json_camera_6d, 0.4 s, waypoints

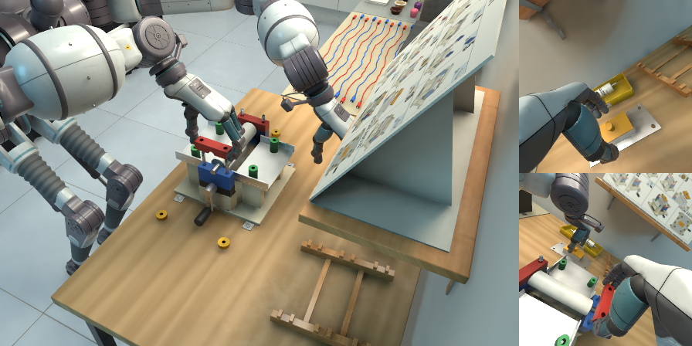R -102 -65 956, 0 73 68, 89 31 -33, 79, tips 21 8 153, 33 108 155, 9 108 154. L 192 -24 1075, -3 72 69, -89 -33 31, 72, tips 22 -12 154, 34 -104 155, 9 -104 155. Base. Camera 1607, 1 -73 -68
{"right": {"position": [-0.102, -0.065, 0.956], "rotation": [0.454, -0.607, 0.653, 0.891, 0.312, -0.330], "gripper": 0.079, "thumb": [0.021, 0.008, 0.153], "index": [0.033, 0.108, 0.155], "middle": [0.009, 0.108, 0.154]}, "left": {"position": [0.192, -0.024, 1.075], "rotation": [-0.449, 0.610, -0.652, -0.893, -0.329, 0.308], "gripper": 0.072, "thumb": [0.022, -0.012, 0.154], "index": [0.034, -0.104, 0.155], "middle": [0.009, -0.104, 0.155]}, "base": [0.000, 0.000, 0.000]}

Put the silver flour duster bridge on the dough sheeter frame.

{"right": {"position": [-0.102, -0.066, 0.955], "rotation": [0.454, -0.608, 0.652, 0.891, 0.311, -0.331], "gripper": 0.065, "thumb": [0.023, 0.044, 0.148], "index": [0.032, 0.089, 0.153], "middle": [0.008, 0.091, 0.152]}, "left": {"position": [0.202, -0.009, 1.082], "rotation": [-0.449, 0.610, -0.653, -0.894, -0.320, 0.315], "gripper": 0.071, "thumb": [0.022, -0.012, 0.154], "index": [0.034, -0.104, 0.154], "middle": [0.009, -0.104, 0.155]}, "base": [0.000, 0.000, 0.000]}
